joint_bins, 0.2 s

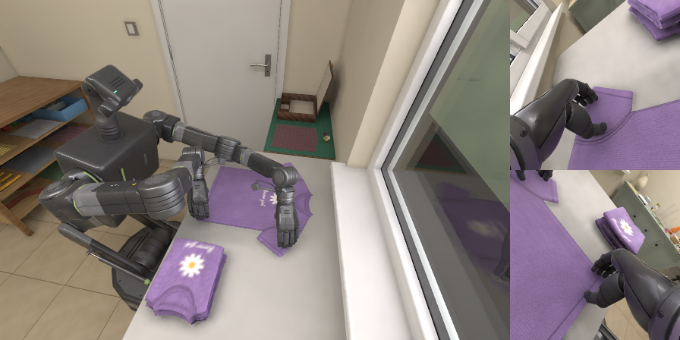R joints 117 -4 -105 109 -86 108 -8, 376 8 21, 0 0 -100, 45 -89 0, 44, tips 15 18 124, 21 76 126, 4 76 125, -12 77 122, -28 79 109. L joints 91 3 -59 39 83 -71 -43, 685 -21 18, 0 -1 -100, -32 95 -1, 52, tips 15 -14 124, 21 -80 126, 4 -80 125, -12 -81 122, -27 -83 110. Torso joints 150. Base. Camera 726 -498 749, -21 72 -66, 96 28 1

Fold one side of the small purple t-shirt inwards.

127 128 127 128 127 127 129 116 128 128 128 128 128 128 128 128 128 128 128 128 128 128 128 127 128 128 129 127 129 128 137 128 128 128 128 128 128 128 128 128 128 128 128 128 128 128 128 128 128 128
